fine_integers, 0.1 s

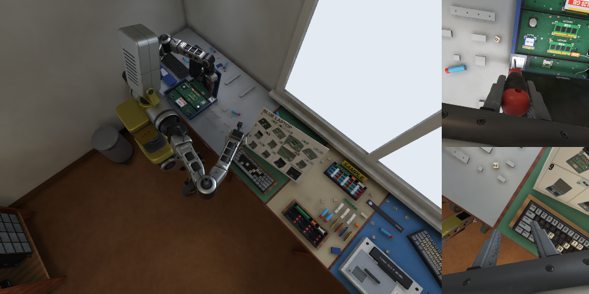R 303 -356 173, 16 20 -97, 76 -65 0, 48. L 444 70 186, -1 0 -100, 2 100 0, 32. Base. Camera -53 -726 1268, 23 34 -91, 79 -61 -2
30347,-35632,17287,-27288,-12638,-3548,4780,44384,6964,18584,-357,-31314,-60,3163,0,0,0

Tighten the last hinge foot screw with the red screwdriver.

30368,-35631,17274,-27287,-12634,-3539,4780,44379,7059,18284,-8190,-30240,-97,2945,1,5,3
